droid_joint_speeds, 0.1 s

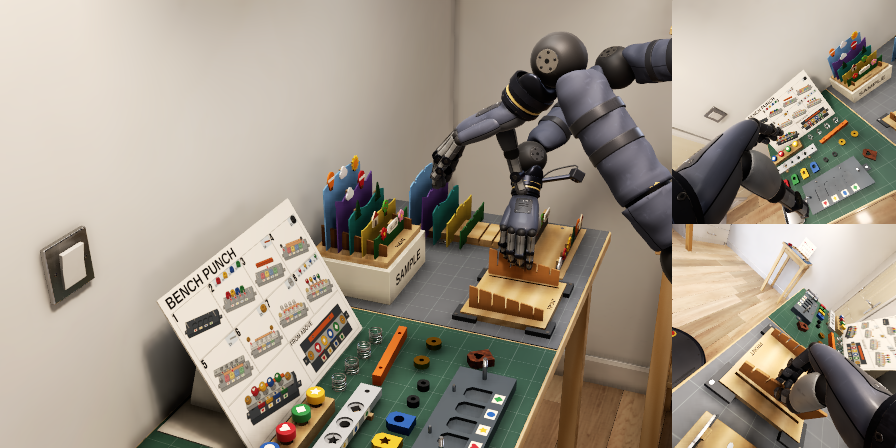R joints 72 27 -108 89 112 -33 -57, 442 4 66, -3 7 -100, -14 99 7, 0, tips 15 38 124, 21 53 126, 4 52 124, -12 51 121, -27 49 109. L joints 3 73 39 118 79 -100 17, 404 459 432, 0 0 -100, -100 0 0, 96, tips 15 12 123, 21 -106 124, 4 -106 125, -13 -107 122, -28 -104 102. Torso joints 811. Base. Camera 50 1599 929, 42 -80 -43, -89 -45 -4

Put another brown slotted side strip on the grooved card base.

[0.08, -0.06, -0.16, -0.08, 0.05, -0.03, 0.10, 1.00, 0.000, 0.000, 0.000, 0.000, 0.000, 0.000, 0.000, 0.000, 0.000, 0.000, 0.000, 0.000, 0.000, 0.000, 0.000, -0.02, -0.03, 0.01, 0.01, -0.02, 0.00, -0.01, 0.00, 0.000, 0.000, 0.000, 0.000, 0.000, 0.000, 0.000, 0.000, 0.000, 0.000, 0.000, 0.000, 0.000, 0.000, 0.000, 0.010, 0.000, 0.000, 0.00]
